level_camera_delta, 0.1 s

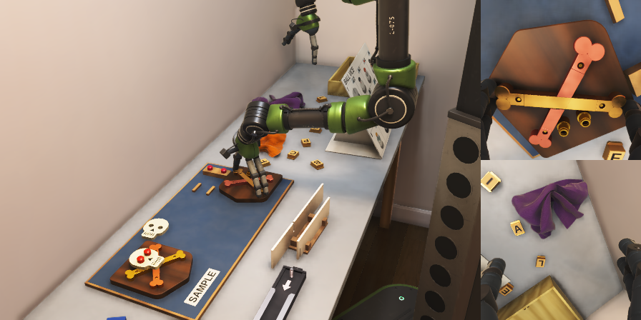R 199 576 1812, -20 95 23, -63 -31 71, 126, tips 0 -75 146, 12 74 147, -12 74 147. L -11 776 1239, 1 100 0, -48 0 88, 126, tips 0 80 143, 12 -79 144, -12 -80 144. Base. Camera 815, -2 50 87, 100 4 0

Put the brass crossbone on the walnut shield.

R500500500500500500500 L500490500500501500500t500499500i500501501m500506503 B500500500
